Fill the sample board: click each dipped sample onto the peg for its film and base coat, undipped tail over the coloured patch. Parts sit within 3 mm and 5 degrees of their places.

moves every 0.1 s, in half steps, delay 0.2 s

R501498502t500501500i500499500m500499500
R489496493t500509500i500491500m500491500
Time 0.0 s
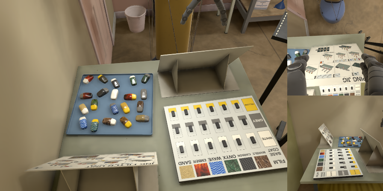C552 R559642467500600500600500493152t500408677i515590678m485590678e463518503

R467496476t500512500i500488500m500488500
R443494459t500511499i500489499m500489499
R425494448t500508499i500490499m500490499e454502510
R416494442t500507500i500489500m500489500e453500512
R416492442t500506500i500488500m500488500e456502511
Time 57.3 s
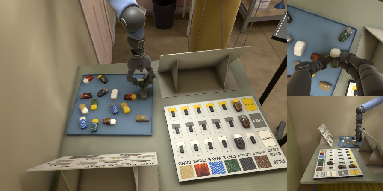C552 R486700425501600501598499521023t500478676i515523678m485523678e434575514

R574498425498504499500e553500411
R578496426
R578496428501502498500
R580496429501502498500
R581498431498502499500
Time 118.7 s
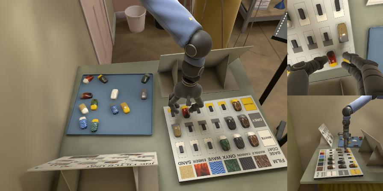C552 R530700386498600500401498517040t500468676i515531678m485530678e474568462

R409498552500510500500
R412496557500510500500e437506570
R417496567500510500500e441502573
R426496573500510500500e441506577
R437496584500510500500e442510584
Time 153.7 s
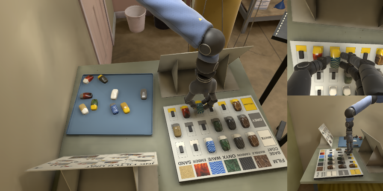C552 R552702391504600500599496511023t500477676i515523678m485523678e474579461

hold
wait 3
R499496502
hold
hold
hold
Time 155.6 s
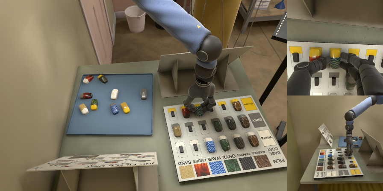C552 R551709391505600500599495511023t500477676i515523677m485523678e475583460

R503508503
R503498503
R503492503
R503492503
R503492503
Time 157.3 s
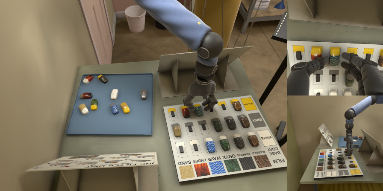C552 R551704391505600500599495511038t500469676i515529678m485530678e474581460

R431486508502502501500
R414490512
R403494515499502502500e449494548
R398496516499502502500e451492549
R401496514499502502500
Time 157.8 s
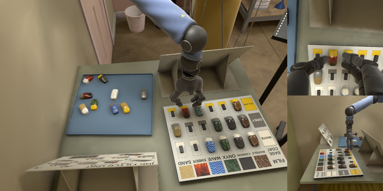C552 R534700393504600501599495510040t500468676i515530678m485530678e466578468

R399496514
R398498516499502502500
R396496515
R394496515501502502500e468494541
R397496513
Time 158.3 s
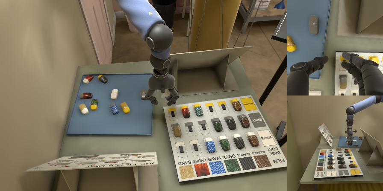C552 R506700397504600500600496508040t500468676i515530678m485530678e452577483

R399496512499502504500
R398498516
R396496515499502502500
R396496515499502502500e481498532
R398498516
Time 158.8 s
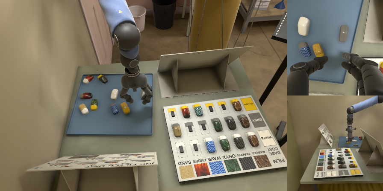C552 R477700400503600500600497507040t500468676i515530678m485530678e444576496

R397496513499502504500
R399496514
R399496514499502502500
R398498516499502502500
R401502514
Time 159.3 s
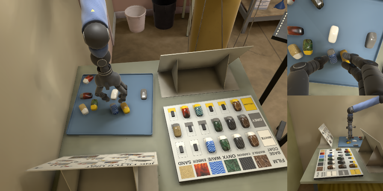C552 R448700404502600500600498505040t500468676i515530678m485530678e439577505

R416510512499502504500
R433516511
R461516508
R482514505
R495512503
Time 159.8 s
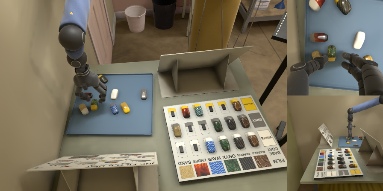C552 R425703406501600500600499504040t500468676i515530678m485530678e437579509

R501508502499502502500
Re507494483
hold
hold
hold
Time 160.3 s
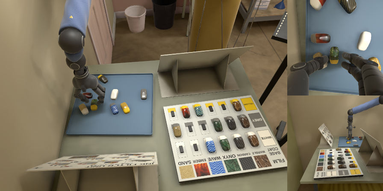C552 R423706407500600500600500503040t500468676i515530678m485530678e437578508

hold
hold
R504508501500498500500
R504520501500496500500
R503524503
R501520502
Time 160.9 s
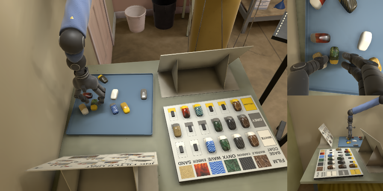C552 R424708406500600500600500504040t500468676i515530678m485530678e437579507

R501514502
R503506503
hold
hold
R502496501
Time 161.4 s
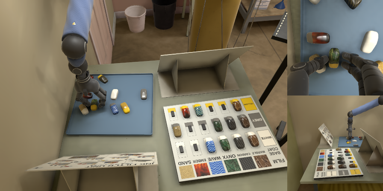C552 R424713407500600500600500505040t500468676i515530678m485530678e438581506

hold
Rt500503500i500496500m500496500
Rt500504500m500495500
Ri500495500m500495500
Rt500504500i500495500m500495500
Rt500504500i500496500m500495500
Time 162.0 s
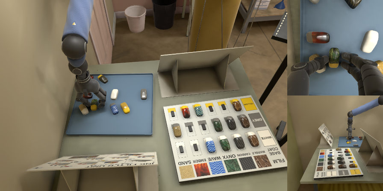C552 R424713406500600500600500505035t500470676i515528678m485528678e438581506

Rt500504500i500496500m500495500
Rt500499500i500495500m500499500
Rt500501500i500499500m500499500
Rt500510497i500493498m500492497
Rt500521492i500487495m500484494
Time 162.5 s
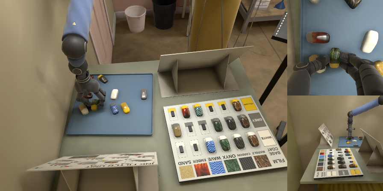C552 R424713406500600500600500505027t500473677i515522678m485523678e438581506

Rt500527488i500481492m500479492
R503488503t500525489
R503478503t500525489i500480492m500479492
R501464502
R506456502500496500500
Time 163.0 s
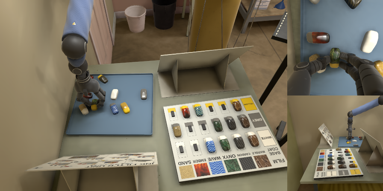C552 R424712406500600500600500505023t500476675i515521678m485522678e438581506

R525454501500478500500
R549456497500456500500
R572464495502444501500
R591476494502440499500e511482476
R604488493501438498500e516484471
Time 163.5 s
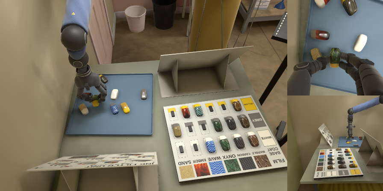C552 R429702406500600499598500522022t500476675i515521678m485521678e437577509

R608492492501436498500
R610496493502436499500
R610498493502436499500
R610498491501438498500
R612496491501438498500e527488455
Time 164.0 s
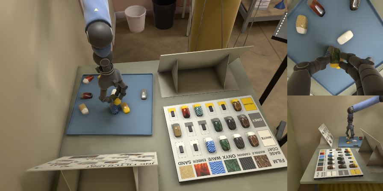C552 R455699403500600501569499572022t500476675i515521678m485521678e440573503

R612496493501436498500e533484449
R608496492502438499500
R610496491502438499500
R610498493502438499500
R610496493501436498500
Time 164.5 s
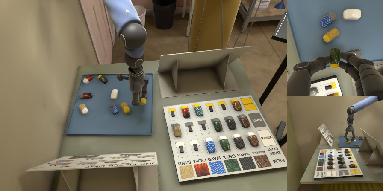C552 R485700400499600502516498599022t500476675i515521678m485521678e447569491

R610496493501438498500e549488441
R610496491501438498500e554488438
R610494491500438500500e559490437
R610498493500438500500e560490440
R610498493502438499500
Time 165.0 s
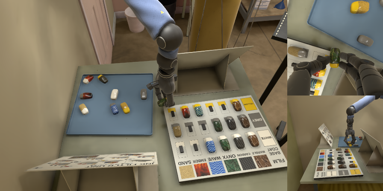C552 R515700397498600503458497590022t500476675i515521678m485521678e460566475

R608496492502438499500
R610496493500436500500
R610498493500436500500e575490444
R608500492500436500500e579490445
R593502494500438500500e570492455
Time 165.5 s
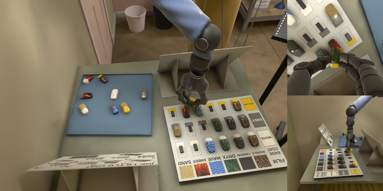C552 R544700395496600502414496551022t500476675i515521678m485521678e478563459

R571504497500440500500e555492467
R546506500500450500500
R525504501498464499500
R510504501499482498500
hold
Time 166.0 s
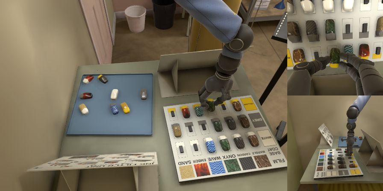C552 R566702393494600500400494494022t500476675i515521678m485521678e496559447

R501498502
hold
hold
hold
R500510506500498500500
R498524508500494500500
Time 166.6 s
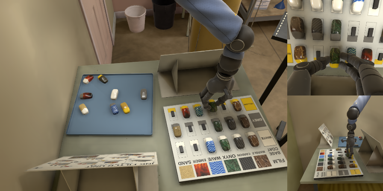C552 R567702392496600499401496489022t500476675i515521678m485521678e496560447

R498526506
R501520502
R503516503
R501516502
R501518502
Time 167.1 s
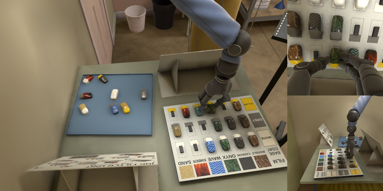C552 R567708393496600500401496487022t500476675i515521677m485521678e496563447

R501526504
R499530504
R499530504
R499518504
R499508504
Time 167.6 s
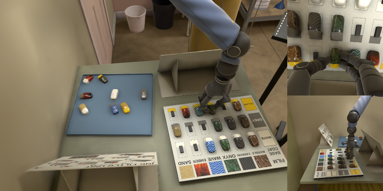C552 R567709393496600499401496487022t500477674i515522677m485522677e497564446

R499500504
R499492504
R501492504499500502500
hold
hold
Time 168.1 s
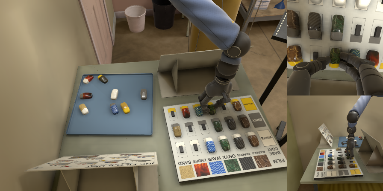C552 R567709393496600500401496486022t500477675i515522677m485522678e496564446

R501496504t500513496i500490497m500489497
Rt500500499i500499500m500499500
R501498504t500499500i500501500m500501500
R501498502t500498500i500503500m500503500
R501492502t500497500i500504500m500504500
R501484502t500495501i500506500m500507500
R501468502t500494501
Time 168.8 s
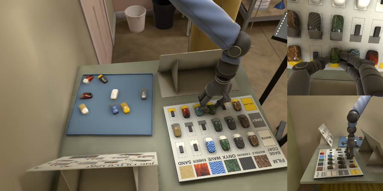C552 R567709393495600499401495487027t500474675i515524678m485524678e496564446

R498456501500504500500t500496501i500504500e494476507
R479462502500518500500e482480514
R457478505500534500500
R430486506500544500500
R412490505500548500500
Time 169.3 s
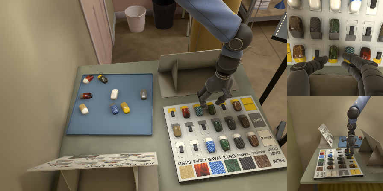C552 R564701393495600499400495493039t500468676i515530678m485530678e494559449

R401494506500548500500
R396496507500548500500
R395496506500548500500e437512549
R395496506500548500500e438510551
R395496506500550500500e443514551
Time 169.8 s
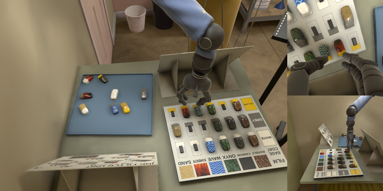C552 R537700395497600502408496540040t500468676i515530678m485531678e473562463

R393498506500550500500e447514550
R393498506499548502500
R393498506499548502500
R396498509498548501500
R395496506498548501500
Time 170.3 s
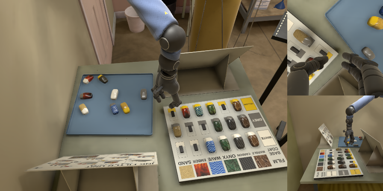C552 R510700396498600503433497574040t500468676i515530678m485531678e460564475

R393494506500548500500e466514542
R395496506500550500500e471510538
R395496506499550502500e473510536
R394496508499548502500e476514533
R395496506498548501500e479516530
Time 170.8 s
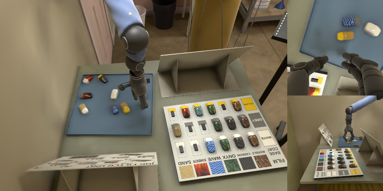C552 R481700397500600503473498596040t500468676i515530678m485531678e449567489

R393496506497548503500
R394496508499548504500
R394496508499550502500
R395496506499548502500
R395496506499548502500e501516498
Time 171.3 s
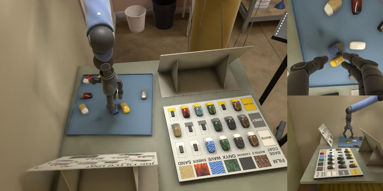C552 R451700399501600502519498598040t500468676i515530678m485531678e443571498

R395500506499548502500e502516492
R396504507497548503500e506520487
R411510507499550504500e509524484
R429516508499548504500e512526478
R457518505499538504500
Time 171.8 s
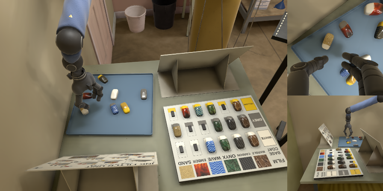C552 R422700400501600501561499579040t500468676i515530678m485531678e441574500

R481512501498526501500
R498512501499514502500
R501506502
hold
hold
